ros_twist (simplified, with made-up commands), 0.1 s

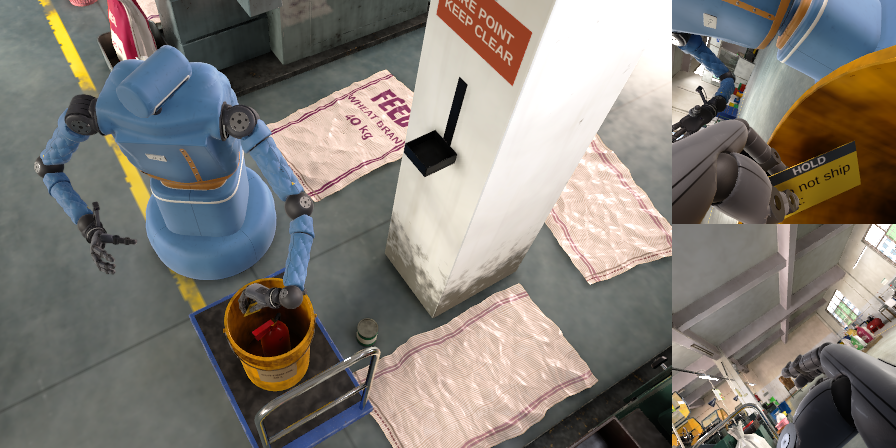R 551 -99 695, 26 97 4, 89 -25 39, 96, tips 17 -13 122, 29 106 123, 6 107 125, -18 107 121. L 633 296 513, 22 -39 -89, 66 73 -16, 0, tips 17 -38 123, 24 -50 124, 6 -50 124, -13 -48 121. Camera 1448 570 2256, -55 0 -83, -4 100 2

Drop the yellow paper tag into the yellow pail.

right_twist: {linear: {x: 0.000, y: 0.000, z: 0.000}, angular: {x: 0.00, y: 0.00, z: 0.00}}
right_gripper: {position: 0.096}
right_thumb: {thumb_x: 0.000, thumb_y: 0.000, thumb_z: 0.000}
right_index: {index_x: 0.000, index_y: 0.000, index_z: 0.000}
right_middle: {middle_x: 0.000, middle_y: 0.000, middle_z: 0.000}
right_ring: {ring_x: 0.000, ring_y: 0.000, ring_z: 0.000}
left_twist: {linear: {x: -0.001, y: -0.001, z: 0.006}, angular: {x: 0.00, y: 0.00, z: 0.00}}
left_gripper: {position: 0.000}
left_thumb: {thumb_x: -0.010, thumb_y: 0.048, thumb_z: 0.025}
left_index: {index_x: 0.005, index_y: -0.035, index_z: 0.014}
left_middle: {middle_x: 0.000, middle_y: -0.019, middle_z: 0.015}
left_ring: {ring_x: 0.000, ring_y: 0.000, ring_z: 0.000}
